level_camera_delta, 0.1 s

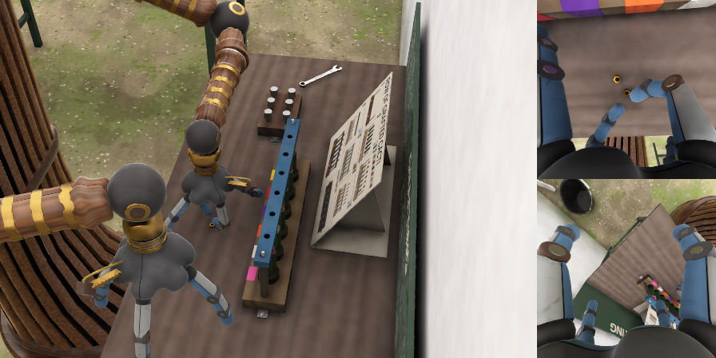R -195 948 644, 0 100 0, 17 0 99, 195, tips 0 -110 179, 109 0 179, 0 109 179, -109 0 179. L -170 1296 1156, 0 100 1, 53 1 -85, 22, tips 0 22 162, 142 0 162, 0 -20 163, -145 0 158. Base. Camera 1328, -1 71 71, 100 2 0

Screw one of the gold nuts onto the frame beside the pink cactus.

R500500500500500500500 L499510500500500500496t500499501i503500497m500499501r499500499 B500500500
